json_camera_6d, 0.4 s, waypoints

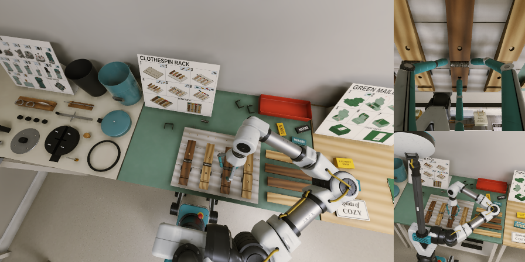R 157 202 747, -5 59 81, 76 55 -35, 60, tips 0 -37 199, 32 19 200, -30 17 199. Base. Camera 1634, 0 -36 -93
{"arm": {"position": [0.157, 0.202, 0.747], "rotation": [0.650, -0.595, 0.473, 0.758, 0.550, -0.350], "gripper": 0.060, "thumb": [0.000, -0.037, 0.199], "index": [0.032, 0.019, 0.200], "middle": [-0.030, 0.017, 0.199]}, "base": [0.000, 0.000, 0.000]}

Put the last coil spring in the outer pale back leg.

{"arm": {"position": [0.155, 0.196, 0.739], "rotation": [0.670, -0.580, 0.462, 0.740, 0.566, -0.362], "gripper": 0.062, "thumb": [0.000, -0.037, 0.200], "index": [0.033, 0.019, 0.200], "middle": [-0.033, 0.018, 0.199]}, "base": [0.000, 0.000, 0.000]}
